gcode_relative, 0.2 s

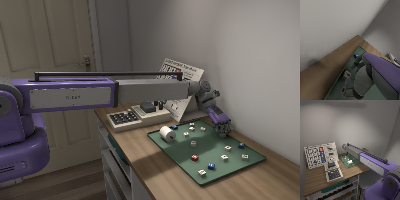R 875 -68 21, 10 2 -99, 10 -99 0, 15, tips 17 24 104, 17 72 106, 7 36 87, -8 31 79, -18 33 70. Base. Camera 163 -818 558, 40 85 -34, 90 -44 -4

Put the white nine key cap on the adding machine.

G91 G1 X0.1 Y0.0 Z-2.6 A0.0 B0.0 C0.0 S13.9
M100 (thumb) -0.2 1.2 -0.5
M100 (index) 0.5 -1.9 -0.6
